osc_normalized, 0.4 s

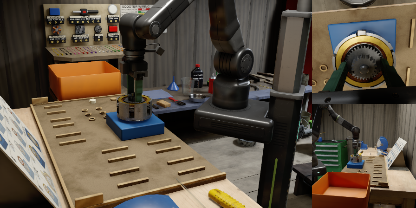R 287 392 1012, 0 0 -100, -78 63 0, 59. Base. Camera -251 1359 1357, 41 -86 -32, -90 -43 2

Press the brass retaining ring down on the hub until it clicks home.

[-0.004, -0.001, -0.010, 0.000, 0.000, 0.000, -0.48, 0.000, 0.000, 0.000]
